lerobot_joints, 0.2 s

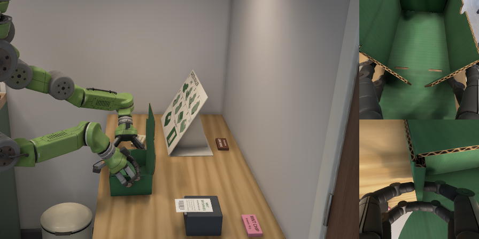R joints -27 -41 67 64 -2 -63 -27, 505 -51 66, 64 4 -76, 15 97 18, 7, tips 18 -13 130, 18 10 130, -18 5 127, -18 -6 128. L joints 17 19 35 19 78 -117 10, 522 169 27, -10 -70 -71, -99 13 2, 126, tips 18 86 141, 18 -82 143, -18 -70 147, -18 63 146. Torso joints 772. Base. Camera 161 -1429 861, 31 87 -37, 95 -32 4
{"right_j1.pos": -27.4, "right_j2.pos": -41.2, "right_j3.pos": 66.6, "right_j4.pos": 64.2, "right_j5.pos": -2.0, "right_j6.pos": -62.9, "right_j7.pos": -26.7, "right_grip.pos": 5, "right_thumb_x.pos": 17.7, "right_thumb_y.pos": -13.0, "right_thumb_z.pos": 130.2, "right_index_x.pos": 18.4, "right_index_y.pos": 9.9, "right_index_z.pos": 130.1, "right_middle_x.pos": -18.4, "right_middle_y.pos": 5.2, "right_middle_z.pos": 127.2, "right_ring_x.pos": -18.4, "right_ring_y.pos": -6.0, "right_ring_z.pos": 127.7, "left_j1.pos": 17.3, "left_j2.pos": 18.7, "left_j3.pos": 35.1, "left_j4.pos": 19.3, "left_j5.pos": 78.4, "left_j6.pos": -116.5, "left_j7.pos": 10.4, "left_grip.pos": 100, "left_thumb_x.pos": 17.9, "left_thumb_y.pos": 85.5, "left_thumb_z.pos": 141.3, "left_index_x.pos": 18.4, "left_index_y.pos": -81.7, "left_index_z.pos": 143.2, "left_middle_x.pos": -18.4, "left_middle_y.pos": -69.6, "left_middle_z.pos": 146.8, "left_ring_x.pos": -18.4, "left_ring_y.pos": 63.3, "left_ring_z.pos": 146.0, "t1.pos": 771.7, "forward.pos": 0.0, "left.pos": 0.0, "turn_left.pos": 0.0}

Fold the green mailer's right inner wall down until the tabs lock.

{"right_j1.pos": -27.4, "right_j2.pos": -40.1, "right_j3.pos": 65.3, "right_j4.pos": 62.7, "right_j5.pos": -2.3, "right_j6.pos": -61.8, "right_j7.pos": -26.6, "right_grip.pos": 0, "right_thumb_x.pos": 17.7, "right_thumb_y.pos": -6.0, "right_thumb_z.pos": 127.2, "right_index_x.pos": 18.4, "right_index_y.pos": -0.1, "right_index_z.pos": 125.1, "right_middle_x.pos": -18.4, "right_middle_y.pos": -1.9, "right_middle_z.pos": 125.2, "right_ring_x.pos": -18.4, "right_ring_y.pos": 2.6, "right_ring_z.pos": 123.9, "left_j1.pos": 17.4, "left_j2.pos": 18.1, "left_j3.pos": 34.5, "left_j4.pos": 20.0, "left_j5.pos": 78.3, "left_j6.pos": -115.5, "left_j7.pos": 8.9, "left_grip.pos": 100, "left_thumb_x.pos": 18.0, "left_thumb_y.pos": 86.2, "left_thumb_z.pos": 141.3, "left_index_x.pos": 18.4, "left_index_y.pos": -75.7, "left_index_z.pos": 146.0, "left_middle_x.pos": -18.4, "left_middle_y.pos": -62.6, "left_middle_z.pos": 149.8, "left_ring_x.pos": -18.4, "left_ring_y.pos": 62.3, "left_ring_z.pos": 145.0, "t1.pos": 770.3, "forward.pos": 0.0, "left.pos": 0.1, "turn_left.pos": 0.0}
